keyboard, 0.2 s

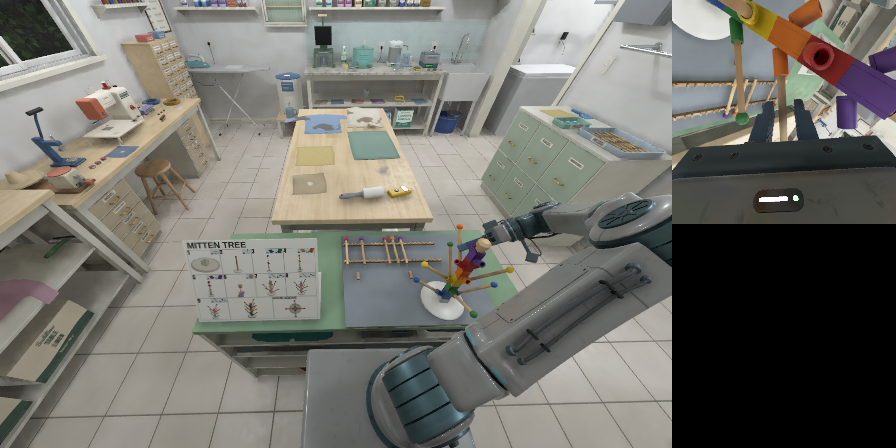R 400 562 438, -79 62 3, -54 -66 -52, 24. Base. Camera 1604, 0 72 69, 100 0 0

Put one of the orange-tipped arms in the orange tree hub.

> d1 r1
